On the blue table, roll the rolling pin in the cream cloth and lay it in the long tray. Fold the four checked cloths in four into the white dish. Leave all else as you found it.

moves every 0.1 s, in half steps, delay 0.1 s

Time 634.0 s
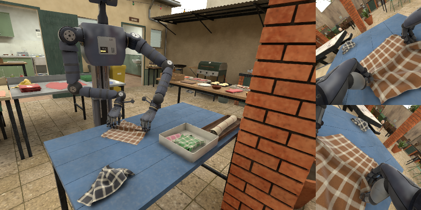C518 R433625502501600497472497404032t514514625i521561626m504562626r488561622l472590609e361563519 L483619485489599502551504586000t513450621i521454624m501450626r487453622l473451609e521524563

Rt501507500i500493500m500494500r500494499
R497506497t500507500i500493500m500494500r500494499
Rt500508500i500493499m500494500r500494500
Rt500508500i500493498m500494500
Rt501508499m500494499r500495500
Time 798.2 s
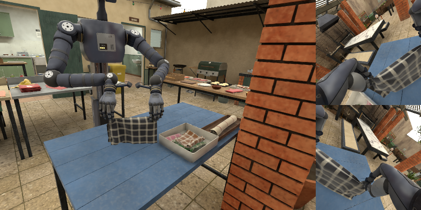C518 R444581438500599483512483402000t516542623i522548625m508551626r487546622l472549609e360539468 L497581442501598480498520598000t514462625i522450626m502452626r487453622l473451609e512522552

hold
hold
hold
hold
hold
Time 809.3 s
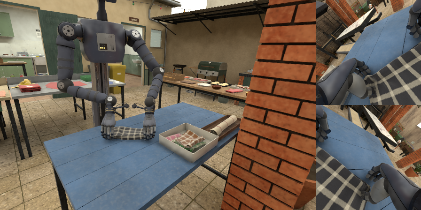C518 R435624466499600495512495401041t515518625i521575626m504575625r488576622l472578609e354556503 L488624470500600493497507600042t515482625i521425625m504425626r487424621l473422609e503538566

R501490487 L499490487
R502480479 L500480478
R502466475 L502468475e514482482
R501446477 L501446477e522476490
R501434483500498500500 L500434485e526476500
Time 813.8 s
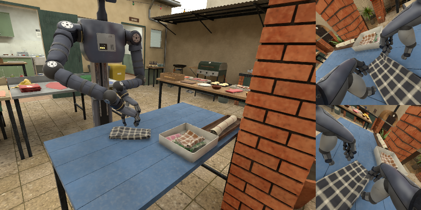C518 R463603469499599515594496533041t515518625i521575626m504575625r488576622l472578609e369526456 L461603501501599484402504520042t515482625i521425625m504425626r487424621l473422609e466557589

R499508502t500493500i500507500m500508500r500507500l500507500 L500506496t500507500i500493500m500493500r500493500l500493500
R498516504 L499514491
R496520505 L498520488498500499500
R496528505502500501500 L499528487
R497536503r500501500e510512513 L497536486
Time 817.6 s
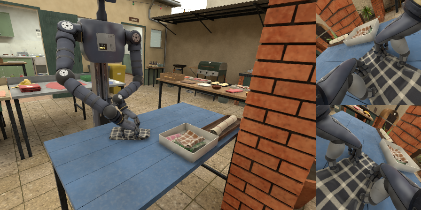C518 R462625471499599516595496532048t516512624i521575626m504576625r487576621l472576609e376537468 L460625496501598483402504520046t515485624i521425625m504424626r487424622l473421609e462557582

Rt499505500i500494500m500495500r500495500l500494500 L502506501t500495500i500505500m500506500r500505500l500504500
Rt499506500i500494500m500495500r500495500l500495500 Lt500495500i500505500m500506500r500505500l500504500
Ri500494500m500495500r500495500l500495500 Li500505500m500506500r500505500l500504500
Rt499506500i500494500m500495500r500495500l500495500 Lt500495500i500505500m500506500r500505500l500504500
Rt499506500i500494500m500495500r500495500l500495500 Lt500495500i500505500m500506500r500505500l500504500
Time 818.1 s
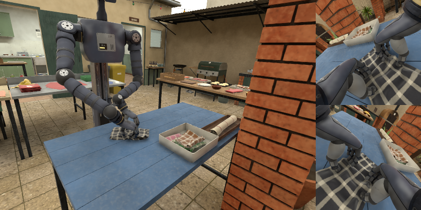C518 R462625472499599516595496532036t516516625i521565626m504569625r487568621l472567609e376537468 L460625496501598483402505520033t515481624i521433625m504433626r488432622l473428609e462557582

Rt499507500i500494500m500495500r500495500l500495500 Lt500494500i500505500m500506500r500505500l500504500
Rt500507500i500494500m500495500r500495500l501495500 Lt500494500i500505500m500506500r500505500l500505500
R500504500t500508500i500493500m500495500r500495500l501495500 Lt500494500i500505500m500506500r500505500l500505500
Rt499508500i500493500m500495500r500495500l500495500 Lt500494500i500505500m500506500r500505500l500505500
R500506500t499508499i500493499m500495500r500495500l500495500 Lt500493500i500505500m500506500r500505500l500505500
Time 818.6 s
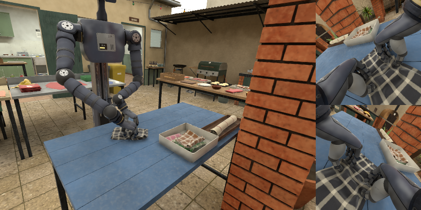C518 R462625472499599517595496532018t516525625i521554626m504561625r487559622l472558609e376537468 L460625495502598482402505520017t515474625i521441626m504442626r487441622l473436609e462557582

Rt499508500i500493499m500495500r500495500l500495500 L501506503t500493500i500505500m500506500r500505500l499505500
Rt499508500i500494499m500495500r500495500l500495500 Lt500493500i500506500m500501500r500505500l499505500
Rt500507500i500495499m500495500r500495500l500495500 Lt499492499i500506500m500500499r500505500l500505500
R498508499t500509499m500495500r500495500l500495500 Lt499492499i500507499r500505500l500506500
Rt499509499m500495500r500495500 Lt499492499i500507498r500505500l500506500
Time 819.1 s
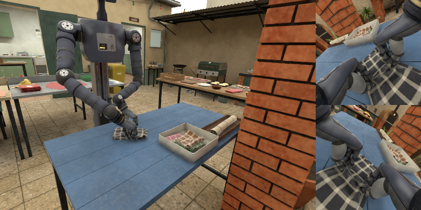C518 R462625472499599517594495532005t516532625i522548625m504555626r487552622l472550609e376537468 L460625496502598482402505520005t515466625i521448626m504443625r487449622l472444609e462557582

Rt499504499m500495500r500494500 L501508503t501487496i499508497m500504499r500505500l500508500
Rt500515495i499493497m500497498 Lt503474489i498515494m500509497
R496508498t502530488i498486493m500493496 Lt505462480i498523489m501512495
Rt505543478i497479489m500490494 Lt505461479i500525488m501511495
Rt505544477i497479488 Lt506461478i501525488
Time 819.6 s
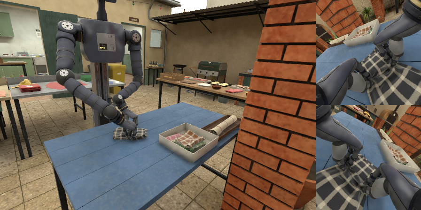C518 R462625472499599517595495532000t515534625i520547624m504551624r487547622l472549609e376537468 L460625495502598483402505520000t516463624i520448626m505449624r487452622l472451609e462557582

Ri498478488 Lm500509496
R499508497 Lt505461478
hold
Lt504460478i497526487
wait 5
R499510497
hold
R499508497
hold
hold
hold
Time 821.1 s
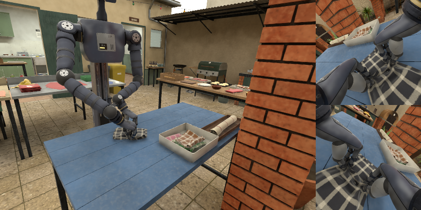C518 R462625472499599517594495532000t516535625i521549625m503551624r487547622l472549609e376537468 L460625495502598483402505520000t517462624i521448626m505449624r487453622l472451609e462557582

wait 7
R499504497 L501502503
R498498499 L501496503
R498486499 L501486503
R499470497 L500472500
R501456498500502500500 L498458499
R500448500 L499450502501500498500
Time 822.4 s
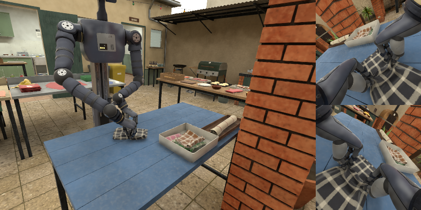C518 R462619472499599517595495532000t516536625i521549625m503552624r487547622l472549609e373534464 L460619496501599483402505520000t517462624i521448626m505449624r487453622l472451609e463557584

R498444499500504500500 L502446501501502498500
R498442499501504498500 L503444499501506498500e516496503
R498444499501504498500 L503444497501506498500e519496501
R499446497501506498500e481470473 L506446496501506498500e517498501
R502450496501514498500 L510450496499514497500
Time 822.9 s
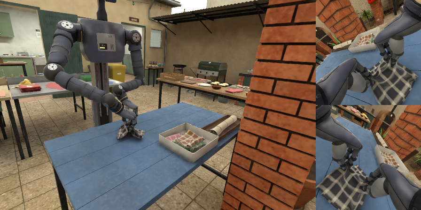C518 R461605471501599517596494528000t516536625i522549625m503552624r487547622l472549609e366527456 L461605495502599483403506523000t517462624i521448626m505449624r487453622l472451609e466557584

R502456494500522500500 L516456494499522497500
R505460493500526500500 L524460490501526498500
R508462491501528498500 L533462488500526500500
R509466489499528497500 L537466485500528500500
R511472489499528497500 L537472485499528497500
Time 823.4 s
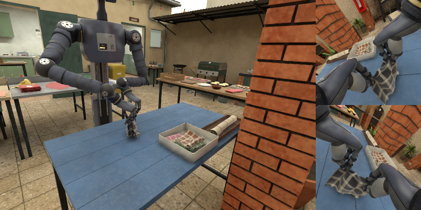C518 R463593469506599516600493507000t516536625i522549625m503552624r487547622l472549609e361523453 L467593493500599483410508544000t516462624i522448626m505449624r487453622l472451609e478554587

R511478489501528498500 L535478484499528497500
R511484489501528498500 L534482482498528499500e557474504
R511486489499528497500 L536486483498528499500e558472503
R513488490499528497500 L536488481499528497500
R515488491498528499500 L537488479499528497500
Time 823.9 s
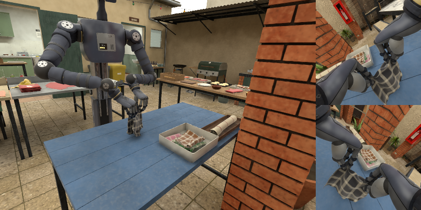C518 R466588466512598513598491480000t516536625i522549625m503552624r487547622l472549609e358529457 L477588488498598483425510566000t516462624i522448626m505449624r487453622l472451609e493547588

R515490491498528499500 L537490479498528499500
R515492491499528497500 L535492480498528499500
R515494491499528497500 L533494479499526497500
R514494493498528499500 L531494478499526497500
R511494494498528499500 L529494478498528499500
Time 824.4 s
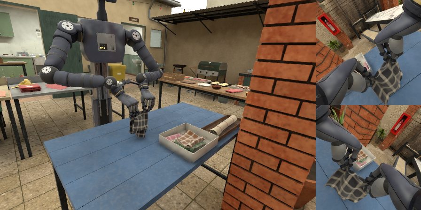C518 R471586463516598508589489455000t516536625i522549625m503552624r487547622l472549609e361536464 L486585482495598483445512583000t516462624i522448626m505449624r487453622l472451609e504539587

R512496497498528499500e518518523 L529496478498528499500
R512496497498528499500 L528496479500528500500
R512498497498528499500 L528496479500528500500
R514498497498528499500 L528498479498528499500m500509495
R512498498498524499500 L523500482497524501500
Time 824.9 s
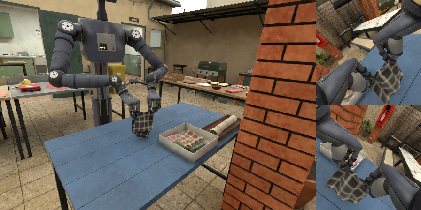C518 R475584462518598502572488431000t516536625i522549625m503552624r487547622l472549609e367541471 L494584475491598484473513595000t516461624i522448626m505449624r487453622l472451609e513530583

R507498499498518499500 L518498484500518500500
R505500498500512500500 L511498489500510500500
R503500499500506500500 L505498493500506500500
hold
hold
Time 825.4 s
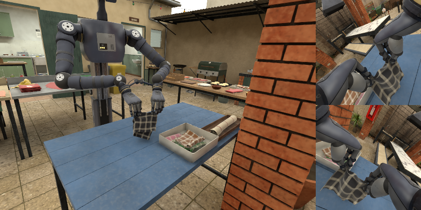C518 R476584461519598499564487425000t516536625i522549625m503552624r487547622l472549609e370543474 L497584472489598485482513598000t516461624i522448626m504449624r487453622l472451609e517526581

hold
hold
L502500501
hold
L500500500
